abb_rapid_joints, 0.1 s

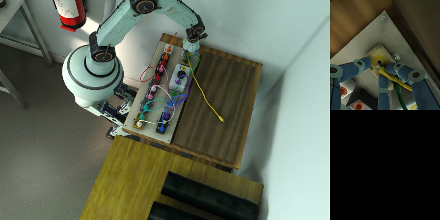R joints -30 15 113 -8 42 104, 361 218 843, 0 1 -100, 36 -93 -1, 23, tips 0 -34 147, 10 5 148, -13 5 149. Torso joints 156. Base. Camera 440 -784 2196, -7 43 -90, 95 31 8
MoveAbsJ [-30.0,15.1,112.8,-7.6,42.1,103.8], vmax, fine, tool0;
g_MoveTo 23.4;
Set_thumb [0.0,-34.0,146.7];
Set_index [10.1,5.0,148.0];
Set_middle [-13.2,4.6,148.9];
Set_torso [155.7];
Set_base [0.0,0.0,0.0];

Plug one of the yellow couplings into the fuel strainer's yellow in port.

MoveAbsJ [-30.3,14.6,112.7,-7.6,42.8,104.1], vmax, fine, tool0;
g_MoveTo 8.7;
Set_thumb [0.0,-34.2,146.8];
Set_index [-2.8,5.1,142.5];
Set_middle [-4.6,3.0,145.9];
Set_base [-0.1,-0.1,0.0];
